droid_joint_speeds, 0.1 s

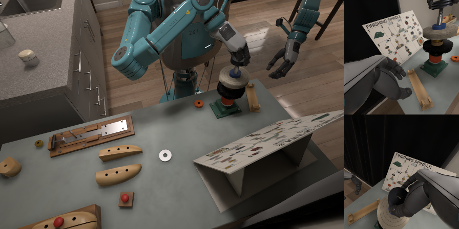R joints 89 35 -53 128 61 -92 89, 482 -52 276, 0 46 -89, 100 0 0, 32, tips 15 15 124, 15 78 125, 6 44 63. L joints 102 66 -99 119 89 -37 35, 482 162 131, -20 -41 -89, -90 44 0, 33, tips 15 -23 124, 23 -71 125, 7 -71 125. Torso joints 210. Base. Camera 865 -467 661, -56 22 -80, 43 90 -5

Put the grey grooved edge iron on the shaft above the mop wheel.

[-0.19, 0.06, -0.09, 0.08, -0.20, 0.12, 0.00, 0.83, 0.000, 0.000, 0.000, 0.000, 0.000, 0.000, 0.000, 0.000, 0.000, 0.00, 0.00, 0.00, 0.00, 0.00, 0.00, 0.00, 0.65, 0.000, 0.000, 0.000, 0.000, 0.000, 0.000, 0.000, 0.000, 0.000, 0.000, 0.000, 0.000, 0.00]
